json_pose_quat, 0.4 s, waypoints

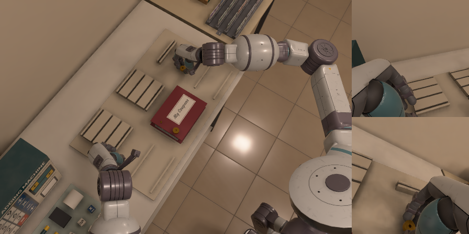R 845 -258 33, 0 0 -100, 98 -21 0, 17, tips 22 39 153, 34 76 155, 9 76 154. L 739 260 207, -2 -46 -89, -99 -14 9, 17, tips 21 -39 153, 30 -76 155, 6 -76 155. Base. Camera 413 494 1386, 20 -37 -91, -76 -64 9
{"right": {"position": [0.845, -0.258, 0.033], "rotation": [0.002, -0.776, -0.630, 0.001], "gripper": 0.017, "thumb": [0.022, 0.039, 0.153], "index": [0.034, 0.076, 0.155], "middle": [0.009, 0.076, 0.154]}, "left": {"position": [0.739, 0.260, 0.207], "rotation": [0.188, 0.742, -0.627, 0.147], "gripper": 0.017, "thumb": [0.021, -0.039, 0.153], "index": [0.030, -0.076, 0.155], "middle": [0.006, -0.076, 0.155]}, "base": [0.000, 0.000, 0.000]}

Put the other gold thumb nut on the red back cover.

{"right": {"position": [0.838, -0.239, 0.083], "rotation": [0.002, -0.735, -0.678, 0.000], "gripper": 0.002, "thumb": [0.023, 0.049, 0.150], "index": [0.033, 0.069, 0.153], "middle": [0.009, 0.071, 0.152]}, "left": {"position": [0.739, 0.260, 0.208], "rotation": [0.187, 0.742, -0.627, 0.146]}, "base": [0.001, 0.000, 0.001]}
